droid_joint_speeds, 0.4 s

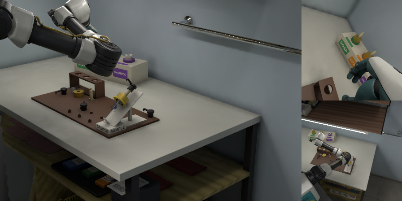R joints 10 65 119 44 -80 43, 470 -446 955, 0 0 -100, 96 -29 0, 34, tips 15 23 125, 24 72 125, 6 71 125, -10 40 66, -22 39 60. Torso joints 298. Base. Camera -1432 -339 1469, 92 -18 -35, -19 -98 0

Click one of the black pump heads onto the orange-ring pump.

[-0.26, -0.71, 0.39, -0.69, -0.31, -0.08, 0.87, 0.003, 0.039, -0.012, -0.004, -0.017, -0.007, 0.000, -0.018, -0.008, 0.000, 0.003, -0.006, 0.002, 0.002, -0.006, 0.000, 0.000, 0.000, 0.000]
